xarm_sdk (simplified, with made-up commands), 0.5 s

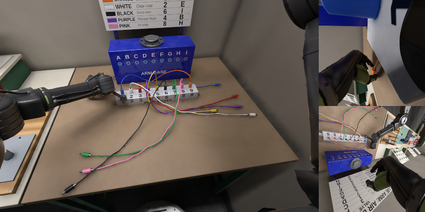R 633 -163 477, 80 -1 -60, -39 75 -54, 15, tips 15 26 124, 15 68 125, 6 44 74, -10 40 66, -22 39 60. L 658 251 12, 9 73 -68, -99 11 -2, 13, tips 13 -26 125, 15 -66 125, 7 -43 74, -10 -40 66, -21 -39 59. Base. Head -8 49. Camera 99 -12 505, 65 -9 -75, -14 -99 0
right.set_servo_cartesian([633.2, -163.1, 477.3, -138.2, 36.2, -124.5])
right.set_gripper_position(132)
right.move_thumb(15.2, 25.8, 124.1)
right.move_index(15.0, 67.8, 124.9)
right.move_middle(5.8, 43.7, 74.2)
right.move_ring(-10.1, 39.9, 66.2)
right.move_little(-21.5, 38.8, 59.9)
left.set_servo_cartesian([658.3, 251.1, 11.6, -178.6, 47.1, -95.5])
left.set_gripper_position(119)
left.move_thumb(13.2, -26.1, 124.6)
left.move_index(14.8, -66.1, 125.5)
left.move_middle(6.6, -43.1, 73.7)
left.move_ring(-9.6, -40.4, 66.0)
left.move_little(-21.4, -38.9, 59.4)
base.move(0.0, 0.0, 0.0)
head.move(-8.0, 48.6)

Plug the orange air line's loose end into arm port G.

right.set_servo_cartesian([634.7, -162.1, 477.2, -138.2, 36.1, -124.5])
right.set_gripper_position(130)
right.move_thumb(15.3, 25.3, 124.1)
right.move_index(14.8, 67.3, 124.8)
right.move_middle(6.2, 43.9, 73.9)
right.move_ring(-10.2, 40.0, 66.0)
right.move_little(-21.1, 39.3, 59.5)
left.set_servo_cartesian([657.6, 253.1, 11.0, -179.5, 46.5, -96.2])
left.set_gripper_position(124)
left.move_thumb(17.6, -26.7, 124.7)
left.move_index(14.9, -67.2, 125.5)
left.move_middle(6.5, -43.5, 73.1)
left.move_ring(-9.6, -40.4, 66.2)
left.move_little(-21.2, -39.1, 58.5)
base.move(0.0, 0.1, 0.0)
